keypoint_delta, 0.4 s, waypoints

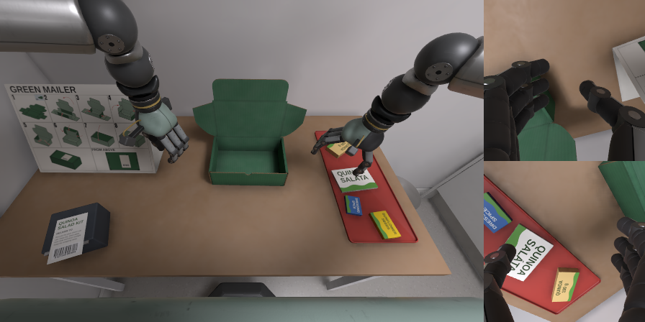R 280 460 366, -18 98 9, -78 -19 59, 112, tips 0 -66 145, 23 64 147, 0 64 146, -23 64 147. L -201 411 358, -1 100 1, -89 -1 45, 34, tips 0 27 145, 23 -25 146, 0 -25 147, -23 -25 147. Base. Head 0 52. Camera 1406, 0 79 61, 100 0 0

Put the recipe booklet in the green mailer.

R546528514481487454579521529t500500500i500499500m500500500r500500500 L500500500504500498496500502t500500500i500500500m500500500r500501499 B500500500
